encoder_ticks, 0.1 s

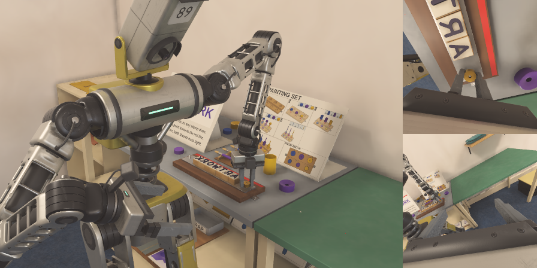R joints 23 46 0 115 -67 84 -32, 388 -172 1141, 10 92 -38, 97 -18 -18, 110. L joints 20 114 -111 134 3 -22 49, 25 415 844, 0 0 -100, 50 87 0, 25. Torso joints 479. Base. Camera 974 -579 1579, -72 59 -37, 64 77 0
2306,2574,2052,3359,1282,3001,1682,110,2280,3347,785,3576,2080,1800,2608,25,479,0,0,2048

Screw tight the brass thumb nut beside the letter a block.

2306,2574,2052,3359,1282,3001,1682,110,2292,3349,776,3576,2090,1800,2629,0,479,0,0,2048
